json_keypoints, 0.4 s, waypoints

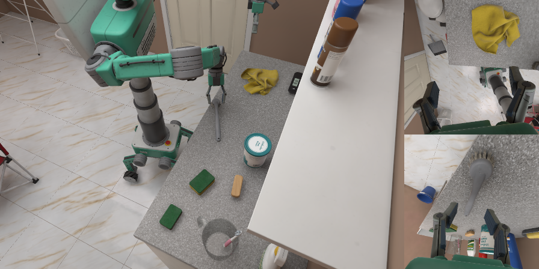R 450 -155 91, 9 -46 -88, 98 19 0, 53. L 594 220 257, 0 0 -100, 0 -100 0, 116. Base. Camera 543 -991 1029, -11 56 -82, 99 16 -3
{"right": {"points": [439.2, -100.0, 196.8, 414.1, -162.3, 90.8, 486.1, -148.2, 90.9]}, "left": {"points": [593.7, 219.8, 377.4, 593.5, 151.9, 257.3, 593.5, 287.9, 257.5]}, "base": [0.0, 0.0, 0.000]}

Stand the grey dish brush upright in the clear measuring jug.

{"right": {"points": [440.9, -103.1, 196.4, 415.8, -165.3, 90.3, 487.8, -151.2, 90.4]}, "left": {"points": [593.9, 219.8, 377.3, 593.7, 152.0, 257.2, 593.7, 288.0, 257.4]}, "base": [0.0, 0.1, 0.000]}
